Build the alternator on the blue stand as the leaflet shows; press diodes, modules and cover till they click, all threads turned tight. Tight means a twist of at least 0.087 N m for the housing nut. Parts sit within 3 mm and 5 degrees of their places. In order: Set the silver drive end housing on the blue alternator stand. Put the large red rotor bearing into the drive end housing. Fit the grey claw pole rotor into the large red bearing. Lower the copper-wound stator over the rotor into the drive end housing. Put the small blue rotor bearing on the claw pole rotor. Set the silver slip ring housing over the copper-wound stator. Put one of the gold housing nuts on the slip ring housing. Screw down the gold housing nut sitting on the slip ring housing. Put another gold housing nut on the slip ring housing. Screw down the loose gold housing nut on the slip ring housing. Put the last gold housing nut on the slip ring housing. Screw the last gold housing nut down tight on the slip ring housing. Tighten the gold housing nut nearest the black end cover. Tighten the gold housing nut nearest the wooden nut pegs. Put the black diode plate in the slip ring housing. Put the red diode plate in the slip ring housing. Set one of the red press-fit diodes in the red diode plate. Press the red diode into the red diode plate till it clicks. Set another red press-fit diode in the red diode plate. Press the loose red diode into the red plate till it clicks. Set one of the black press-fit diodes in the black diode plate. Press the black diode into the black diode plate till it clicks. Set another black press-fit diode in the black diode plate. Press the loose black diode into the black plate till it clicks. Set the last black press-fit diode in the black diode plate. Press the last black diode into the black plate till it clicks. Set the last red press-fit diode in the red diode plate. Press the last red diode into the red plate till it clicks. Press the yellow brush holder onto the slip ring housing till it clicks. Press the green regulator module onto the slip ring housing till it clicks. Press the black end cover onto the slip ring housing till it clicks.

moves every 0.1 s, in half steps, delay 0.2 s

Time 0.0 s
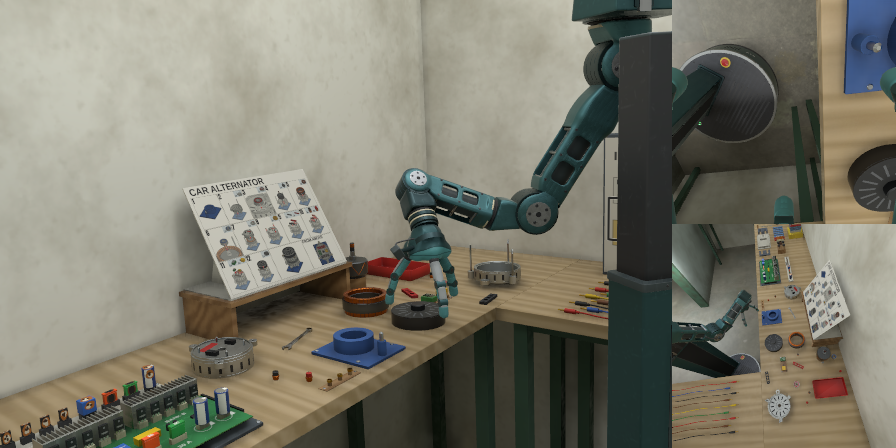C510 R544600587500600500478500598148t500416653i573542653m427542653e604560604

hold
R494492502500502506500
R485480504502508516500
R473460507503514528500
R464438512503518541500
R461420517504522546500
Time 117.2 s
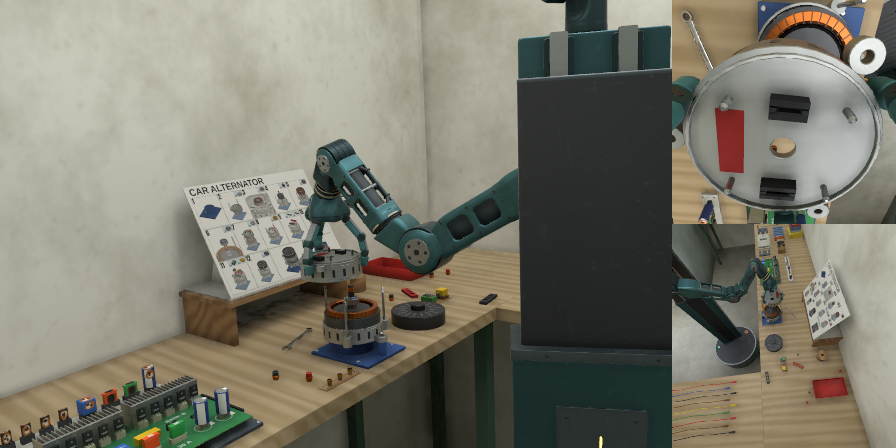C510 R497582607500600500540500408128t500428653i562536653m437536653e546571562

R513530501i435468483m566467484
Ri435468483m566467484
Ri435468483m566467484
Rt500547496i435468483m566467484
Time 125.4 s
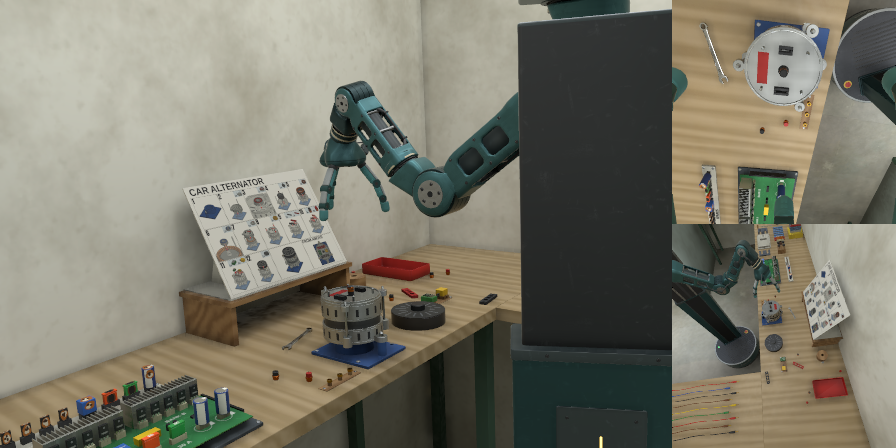C510 R504551607500600500544500410148t500416653i574543652m428542653e550538562

hold
hold
Ri499499500
Rt500506500i494497500m505497500
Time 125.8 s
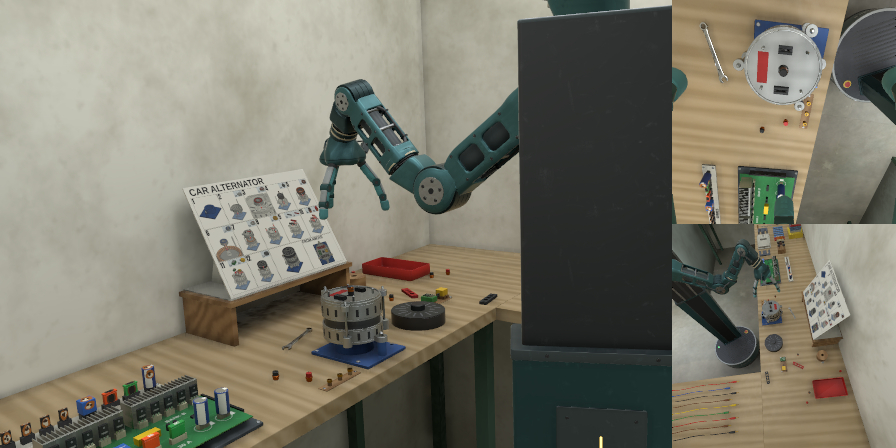C510 R503551607500600500544500410148t500416653i573542652m428542653e550538562

Rt500512500i489494500m510494500
Ri490494500m510494500
Rt500509500i490494500m509495500
Rt500506500i490494500m509495500
Rt500505500i490494500m510494500
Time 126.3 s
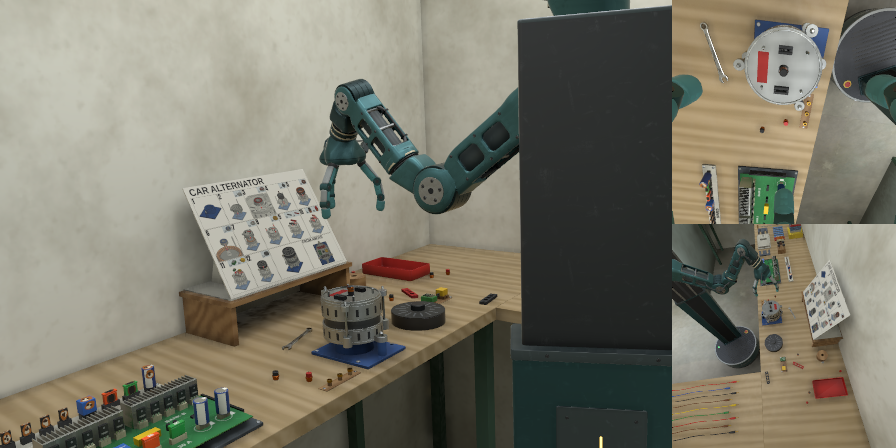C510 R503551607500600500544500410126t500428653i562536653m438536653e550538562

Rt500505500i490494500m510495500
Rt500507500i490494500m510494500
Rt500508500i490494500m510494500
Rt500508500i490494500m510494500
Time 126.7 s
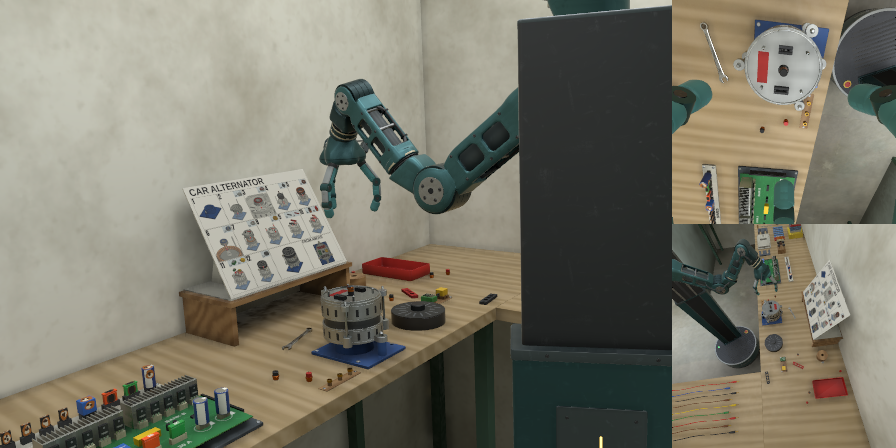C510 R503551607500600500544500410104t500435653i550529653m450529653e550538562

Rt500508500i490494500m510494500
Rt500509500i490494500m510494500
Rt500509500i489494500m511494500
Rt500509500i489494500m511494500
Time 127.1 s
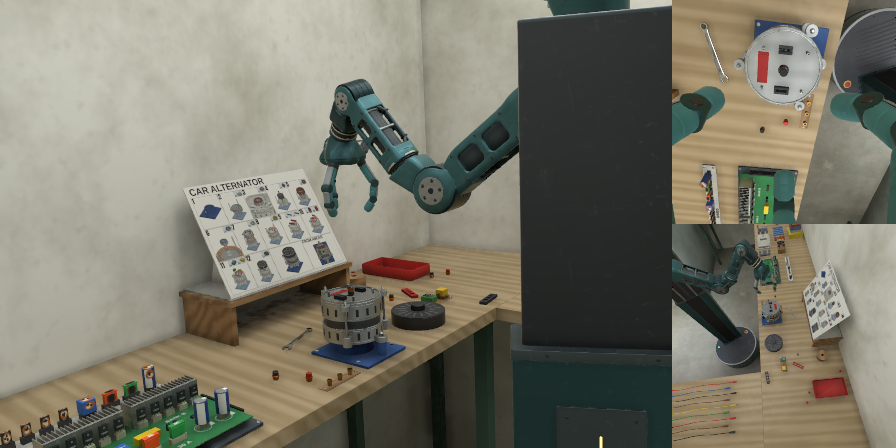C510 R503551607500600500544500410079t500445653i538522653m461522653e550538562

Rt500512500i489494500m511494500
Rt500512500i489494500m511494500
Rt500513500i489494500m511494500
Rt500513500i493496500m510494500
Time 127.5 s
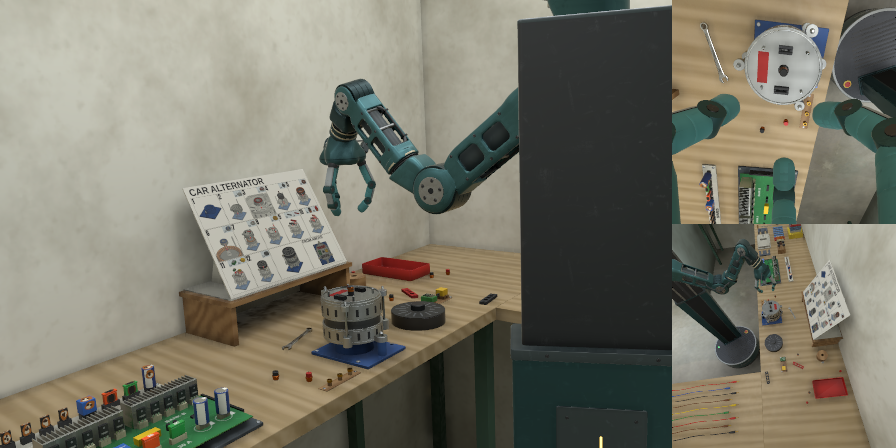C510 R503551607500600500544500410052t500459653i526515653m473515653e550538562

Rt500513499i495497499m506497499
Rt500513499i496498499m504498499
Rt500505498i492495497m508495497
Rt500516492i476486486m523487486
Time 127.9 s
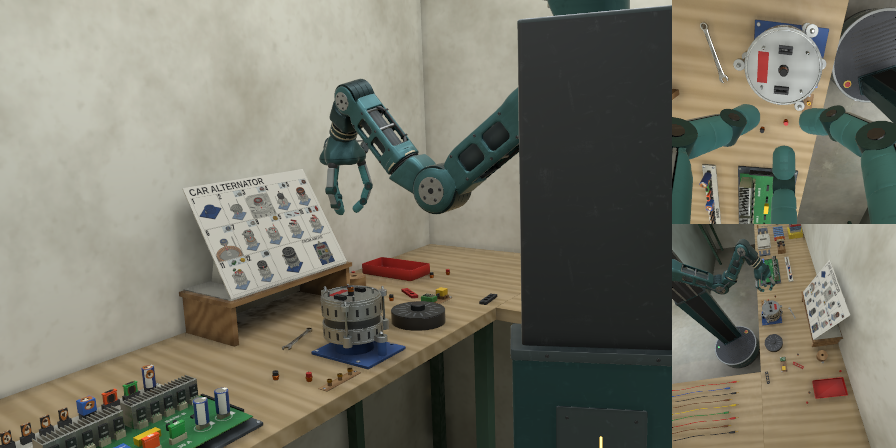C510 R503551607500600500544500410029t500474652i518511652m482510652e550538562

Rt500503501i500500501m500500501
Rt500500502
Rt500496504
hold
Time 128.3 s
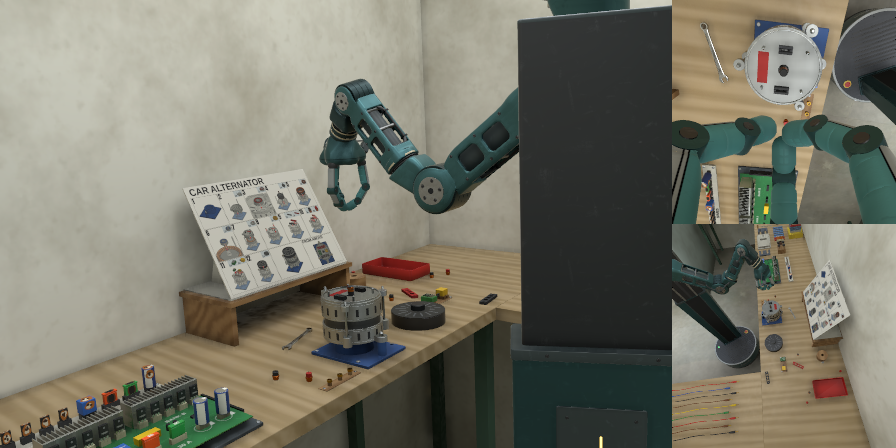C510 R503551607500600500544500410013t500482651i511507650m489506651e550538562

Rm498501500
hold
hold
R499512488500508500500
R498530476500518500500
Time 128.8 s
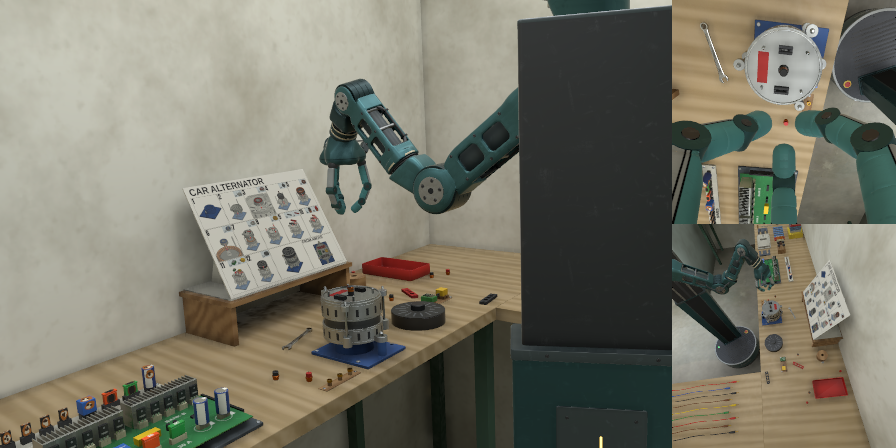C510 R503551607500600500544500410022t500480652i516509653m484509652e550538562

R495550460500530500500
R494566446500542500500
R494580439500546500500
R495588437500548500500
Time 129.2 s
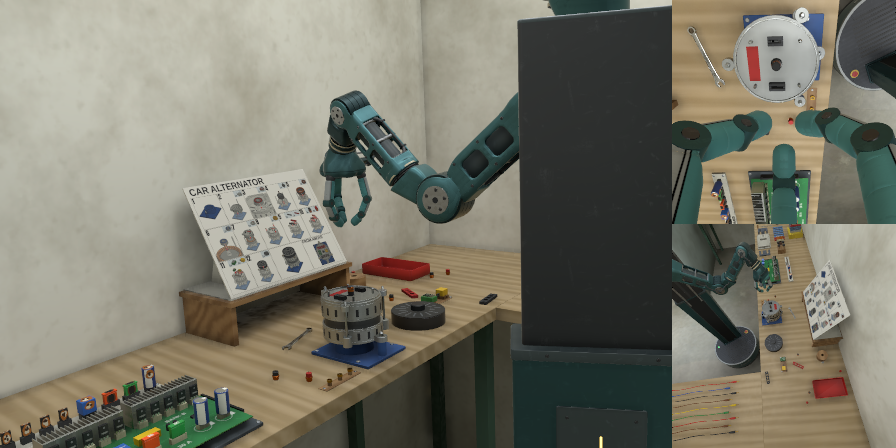C510 R503561599500600500523500403022t500480652i516509653m484509652e551544554

R494590439500548500500
R495592443500546500500
R496594447500542500500
R495596450498540501500
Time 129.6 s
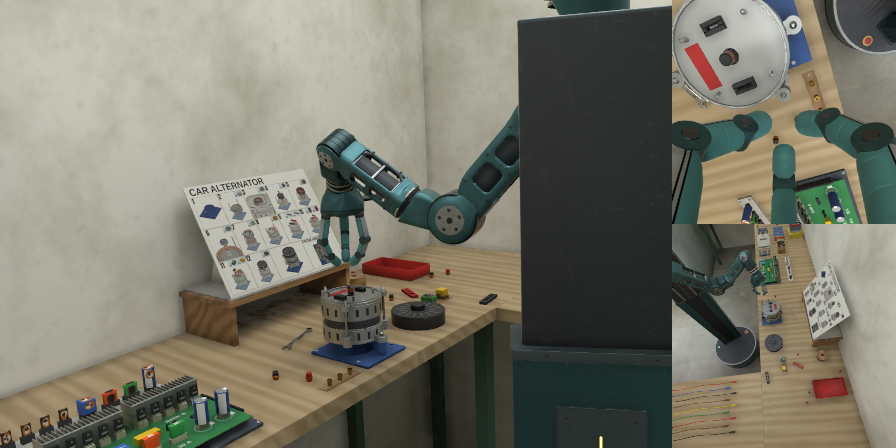C510 R501581586500600500488500401022t500480652i516509653m484509652e554551544

R494598454498536501500
R495598460500530500500
R496594470501524502500
R497584480501518502500
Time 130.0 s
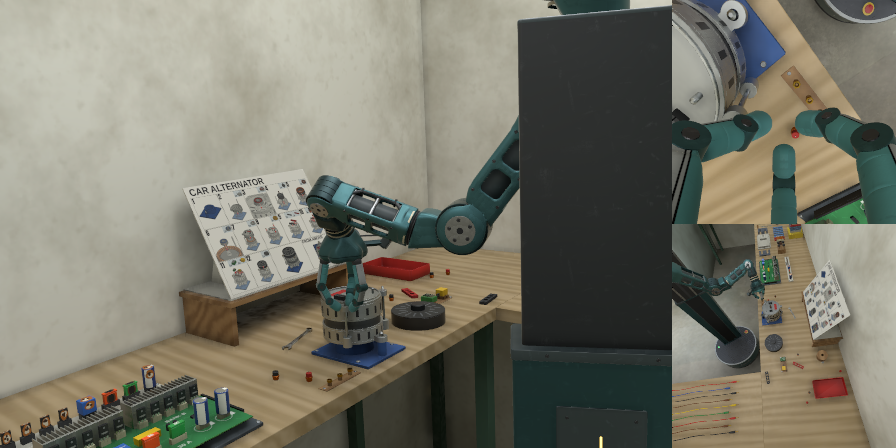C510 R500602576500600500462500407022t500480652i516509653m484509652e556553538

R499564488
R499542496500504500500
R500520500
R500504500
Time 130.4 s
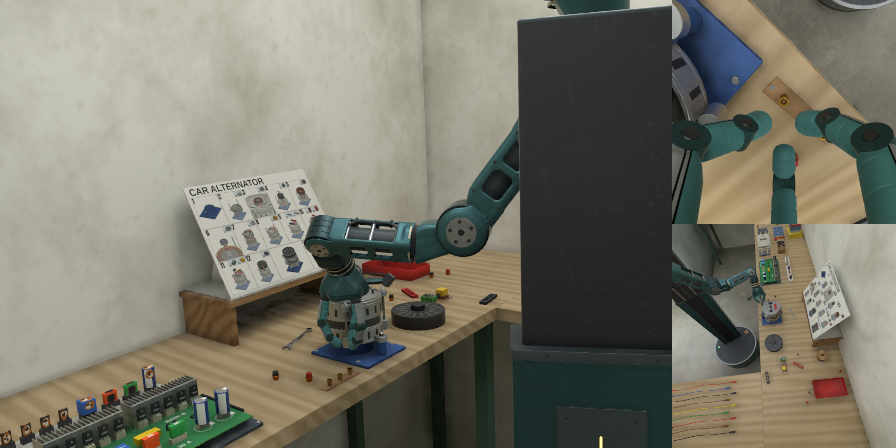C510 R500617573500600500454500411022t500480652i516509653m484509652e555553537

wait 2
R500500500
R500504500
R501520502
R501538502
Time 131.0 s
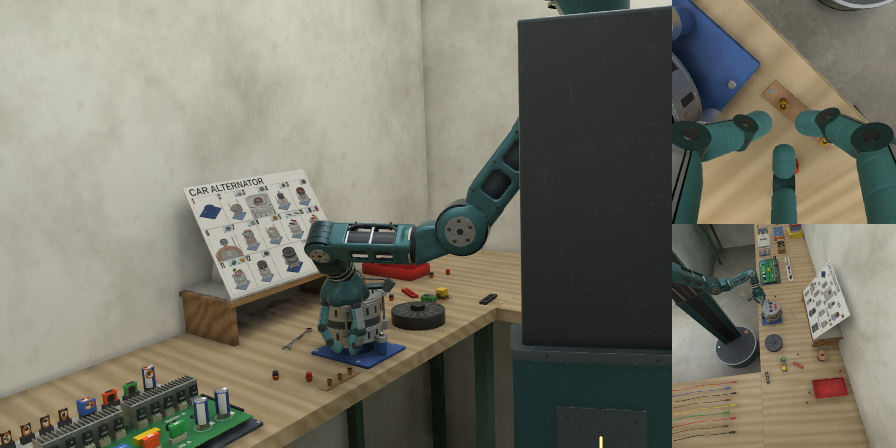C510 R500618573500600500454500411022t500480652i516509653m484509652e555553537

R501542502
R500538500
R500532500
R500526500
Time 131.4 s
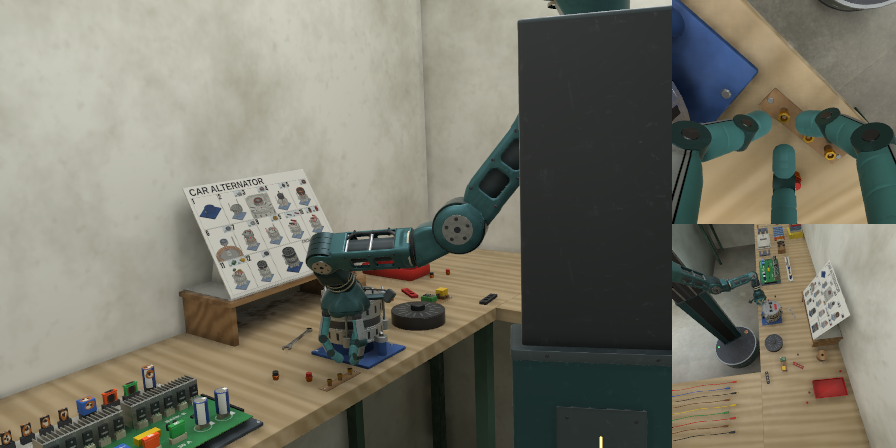C510 R500625573500600500454500411022t500480652i516509653m484509652e553551538

R500514500
hold
R502500499
hold
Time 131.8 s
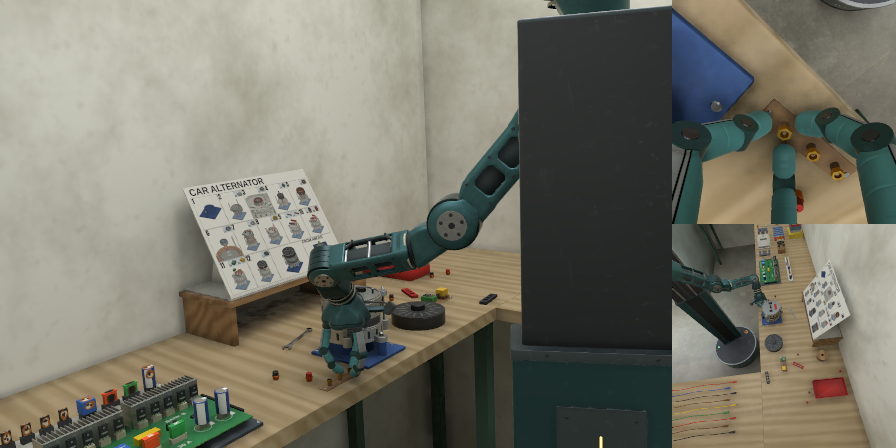C510 R500630573500600500454500411022t500480652i516509653m484509652e551550539

Rt500502500i497498499m502499500
R500500500t500504500i495497499m504498500
Rt500504500i495497500
Rt500499500i496498500m504498500
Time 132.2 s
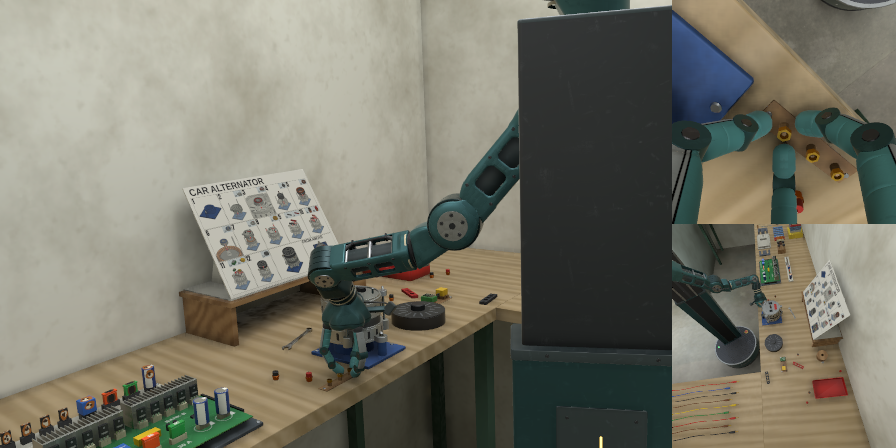C510 R500630573500600500454500411020t500481652i515509653m484509652e552551539

Rt500499500i496498500m504498500
Ri496497500m504498500
Ri496498500m504497500
Ri500500499m505497500
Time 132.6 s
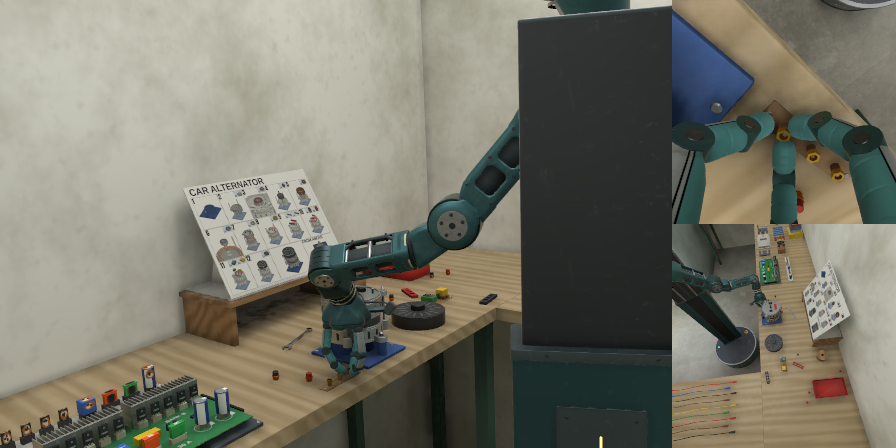C510 R500630573500600500454500411013t500482652i511506653m489507653e552550539

Rt500502499i497498498m502499499
Rt500505498i493496496m506497496
Rt500507497i490494495m507496494
Rt500504498i493496496m506497496
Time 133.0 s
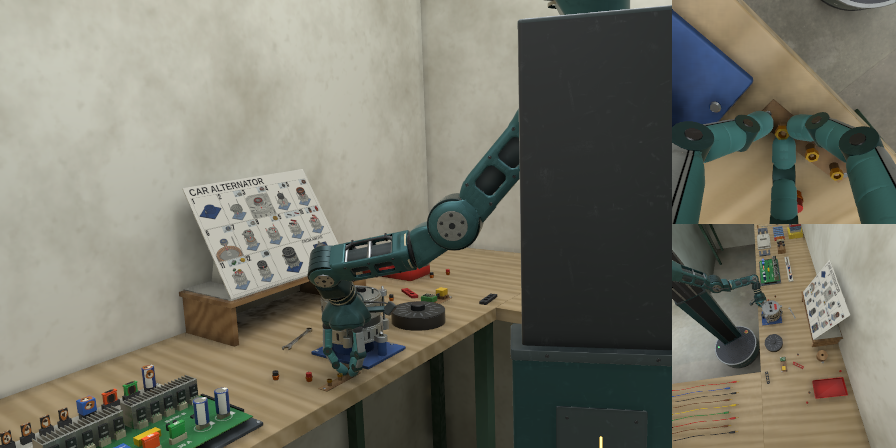C510 R500630573500600500454500411011t500482652i510506653m491505653e552550539

Rt500502499i492495496m506497497
Rt500502499m506496497
hold
Rt500503499i491495495m508495496
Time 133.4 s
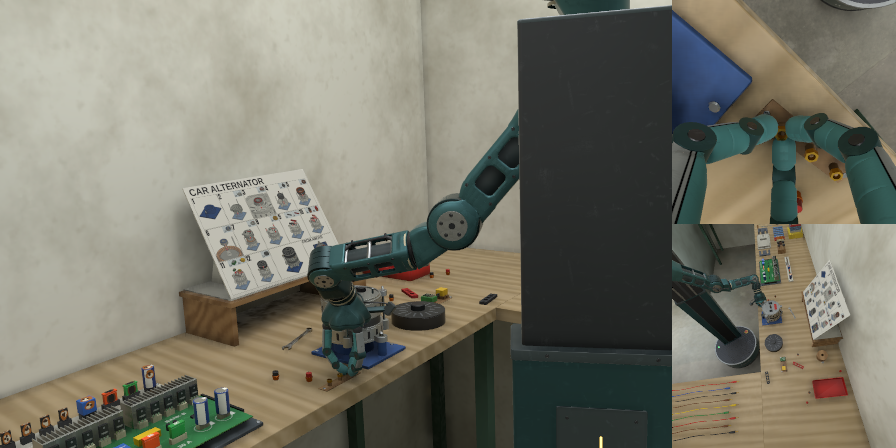C510 R500630573500600500454500411007t500486651i509505652m492505652e552550538

Rt500504499i489494494m509495495
Rt500505498i488493493m510494494
hold
hold
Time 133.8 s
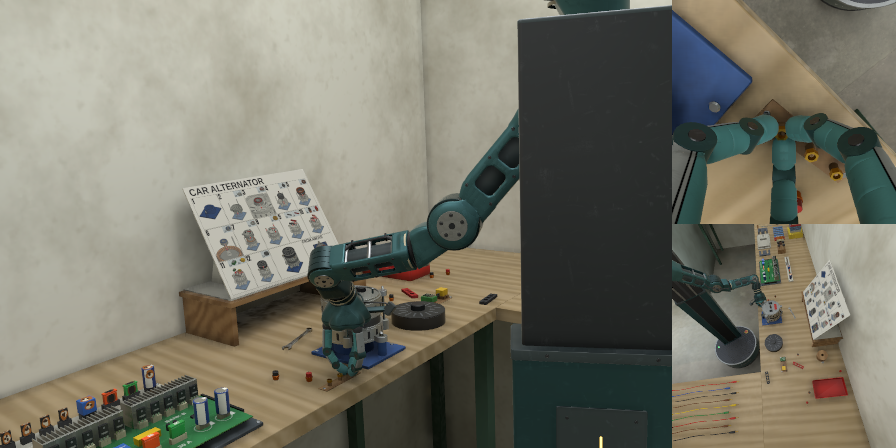C510 R500630573500600500454500411006t500486651i509505652m492505652e552550538

Rt500504498
hold
Ri488494493
Ri488494493
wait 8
R501496502
R501492502
R501488502
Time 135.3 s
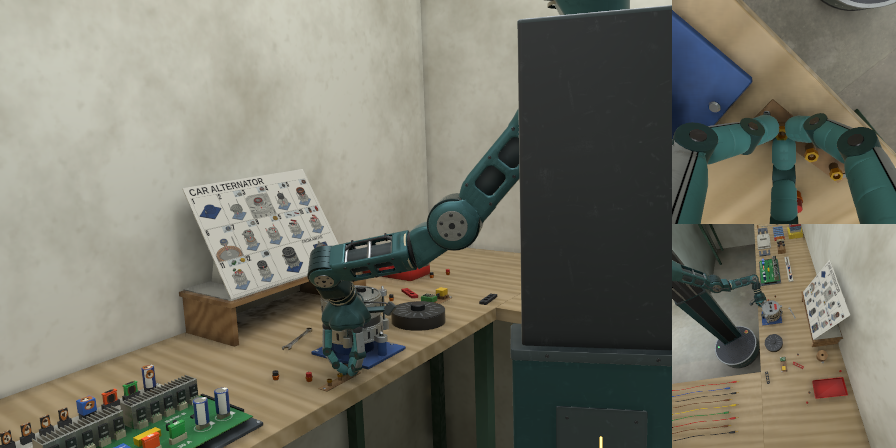C510 R500630573500600500454500411006t500486651i509505652m492505652e552551538

R502486499t500503498i490496494m508496495
R500476500t500502499i492497495m507497496
R500462500500498500500i492497496m507497496
R501440502500494500500i492497496m506497496
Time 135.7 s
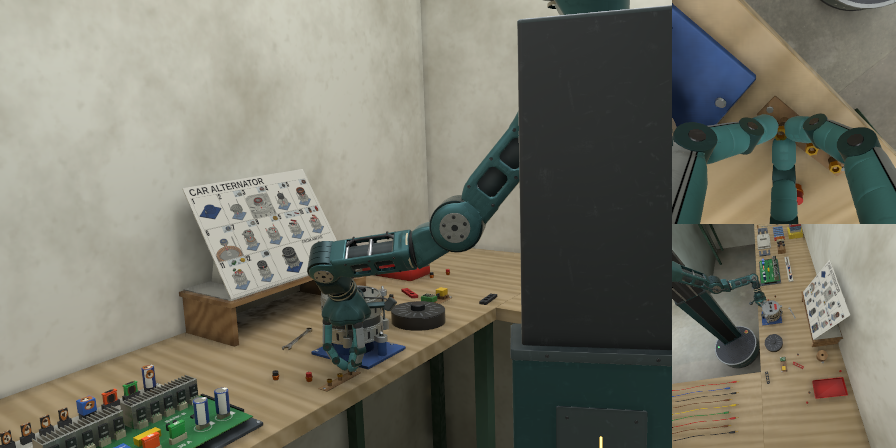C510 R500626573500600500454500411006t500485651i508505652m492505652e553552538

R501418504500488500500i492497496
R499398513498474501500i491496496m507497497
R499392519498458499500t500504498i490496495m508496496
R499406527499444498500t500505498i489495494m509495495
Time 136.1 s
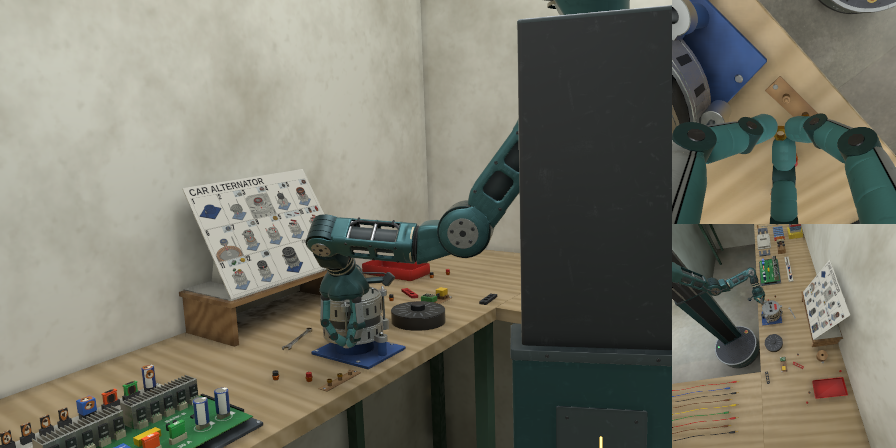C510 R500609575499600500464499407006t500485651i508505652m492505651e557554537

R500426531502434499500i489495494
R501450533500428500500t500505498i489495494m510495494
R501468533500428500500i489495494
R499484534500428500500i489495494
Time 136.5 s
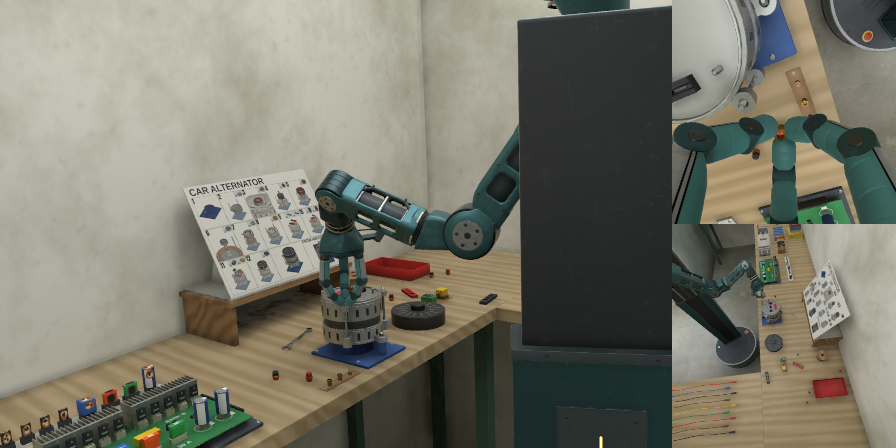C510 R500592581500600499510499401006t500486651i508505652m492505652e560556540

R498494532500430500500i489495494
R501500525501444502500i489495494
R501504518501460502500
R501504510500478500500t500504499i490496495m508496496
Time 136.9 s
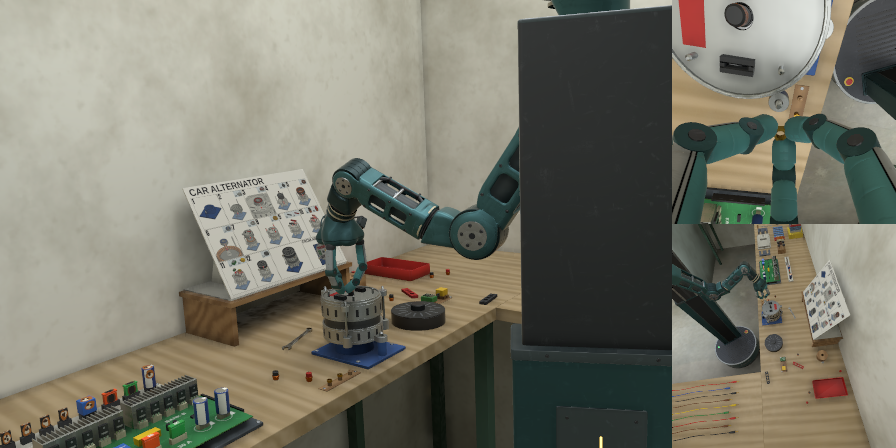C510 R500590587500600499556500417006t500486651i508505652m492505651e563557543

Rt500502499i492497496m506497497
Rt500503499i492497496
Ri492497496
Ri492497496
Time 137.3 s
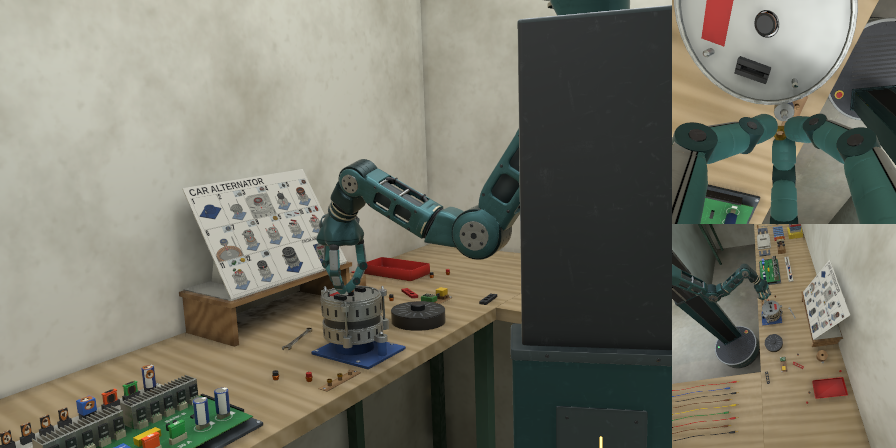C510 R500591589500600499564500423006t500485651i508505652m492505652e564557544

R501510498
R501522498
R501526498
R500522500502500501500
R500518500
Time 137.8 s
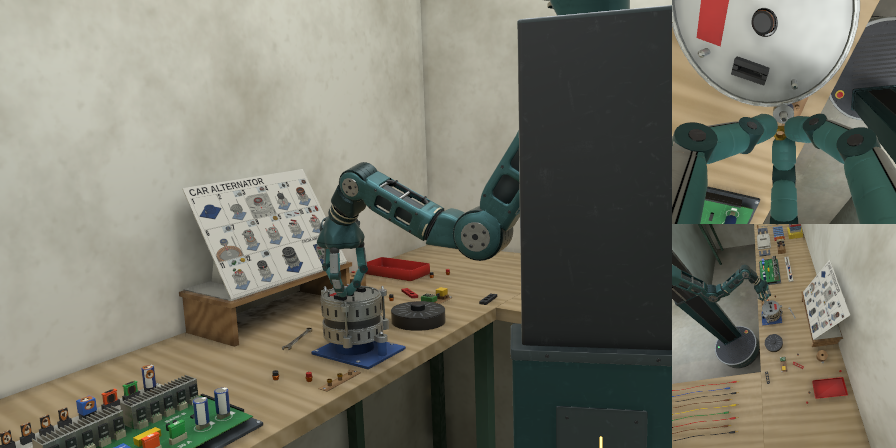C510 R500594588500600499564499423006t500485651i508505652m492505652e565558544

R500512500500500500500
R500506500
hold
R500502500
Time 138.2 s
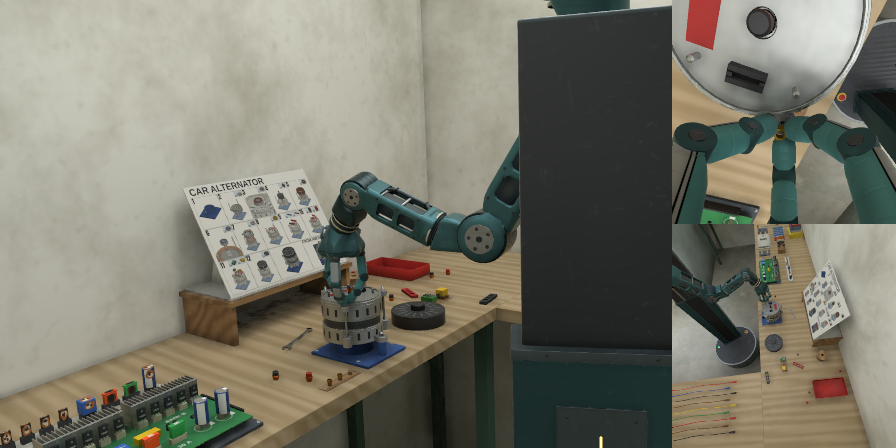C510 R500597588500600500564500423006t500485651i508505652m492505652e566558543

hold
hold
R502502499
R502504499i492497496m506496497
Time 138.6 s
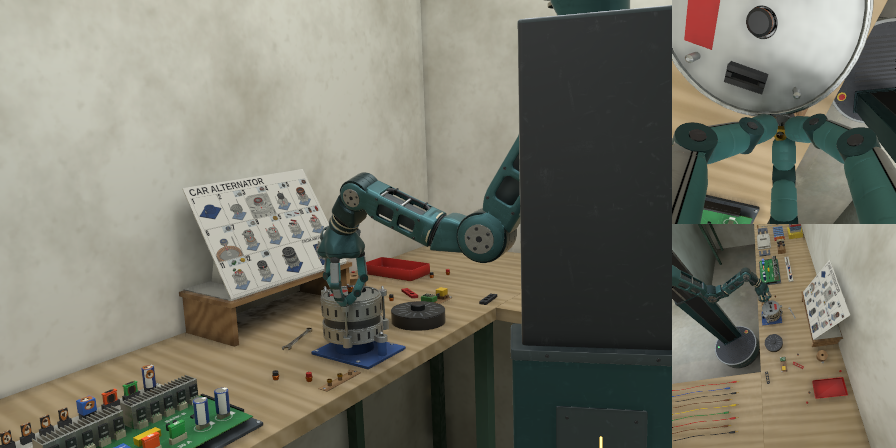C510 R500597588500600500564500423006t500485651i508505652m492505652e566558543

Ri492497496m506496497
R501504502t500504498i491496495m507495496
Rt500505497i490496494m508494495
Ri489495493m509494494
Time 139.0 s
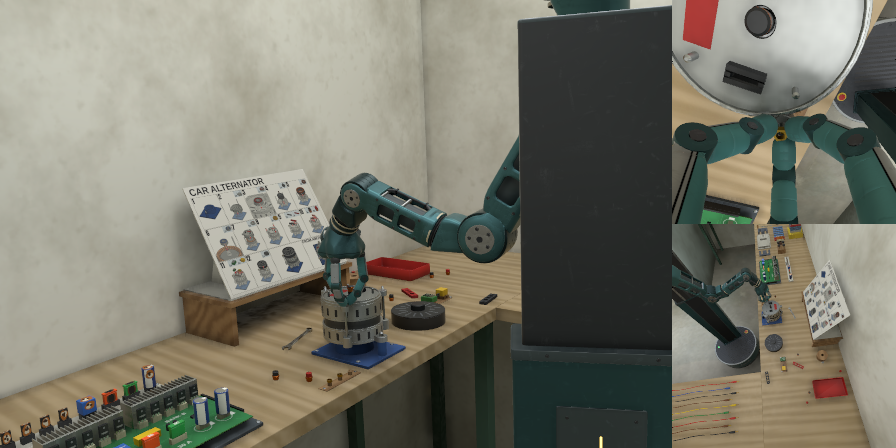C510 R500597588500600500564500423006t500485651i508505652m492505652e566558543

Ri489495494m509494494
R500502500i489495494m509494494
Ri489495494m509494495
Ri489495494m508494495
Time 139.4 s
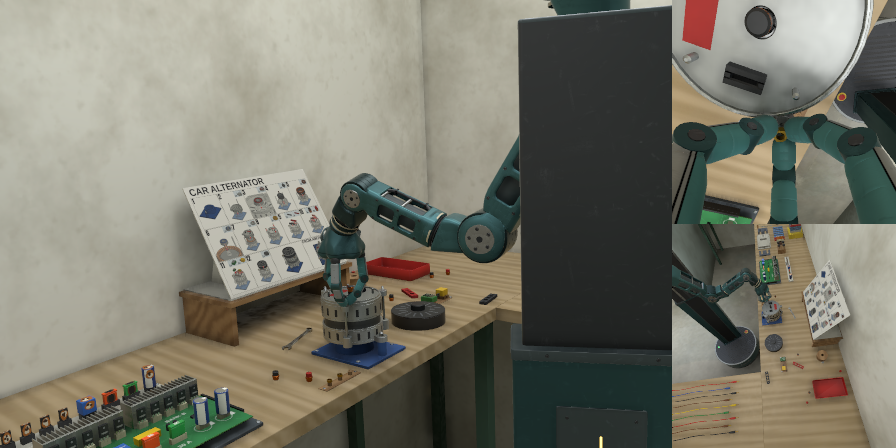C510 R500598588500600500564500423005t500486650i508505652m492505651e566558543

Ri489495494m508494495
Ri489495494m508494495
R502500499i489496494m508494495
R502496499i489496494m508494495
R502496499t500504499i491497496m507495496
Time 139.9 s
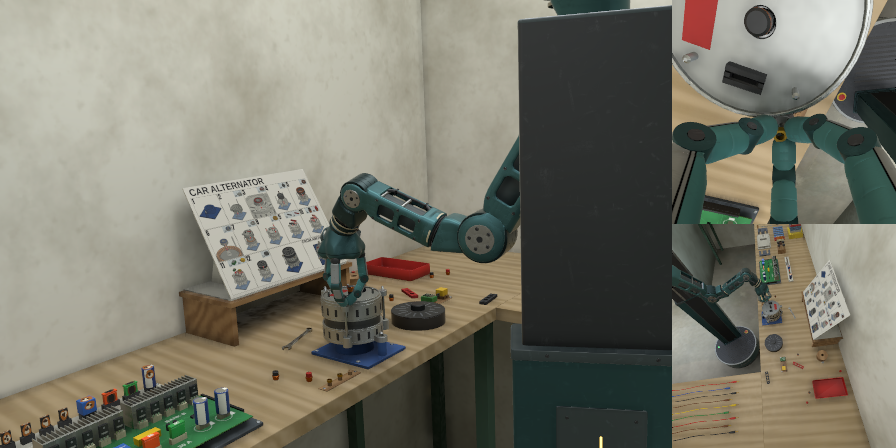C510 R500598588500600500564500423006t500486650i508505652m492505651e566558543

Rt500503499i493497497m506495497
Ri493497497m505495497
Ri493497497m505495497
Ri492497496m505495496
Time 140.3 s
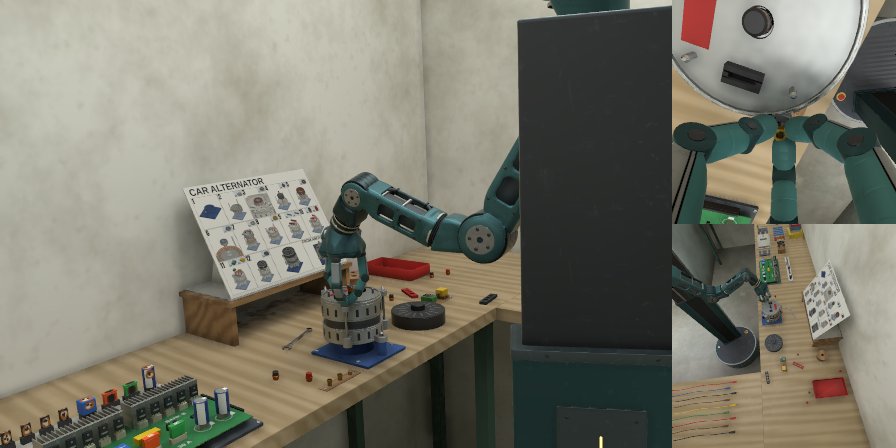C510 R500597588500600500564500423006t500485651i508505652m492505652e567558543

R500500500i492497496m505495497
Ri492497496m505495497
R500502500i492497496m505495497
R499504498i492497496m506495497
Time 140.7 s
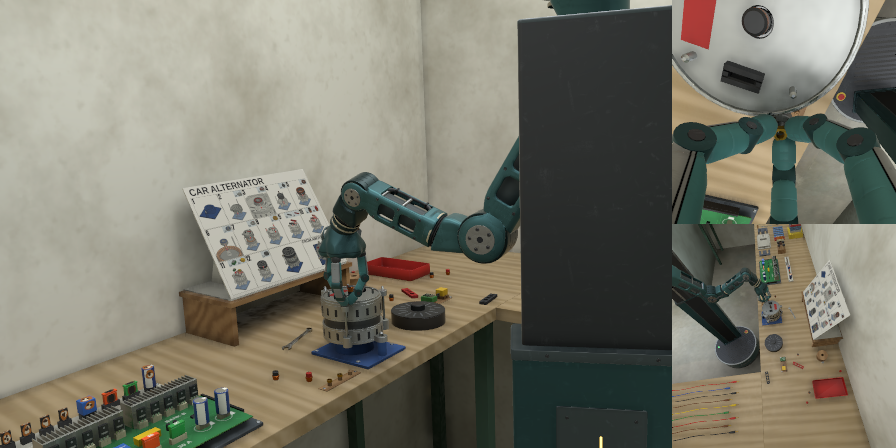C510 R500597588500600500564500423006t500485651i508505652m492505652e566558543

Ri493497496m506495496
R500502500i493497496m506495496
Ri493497496m505495496
Ri493497496m505495496
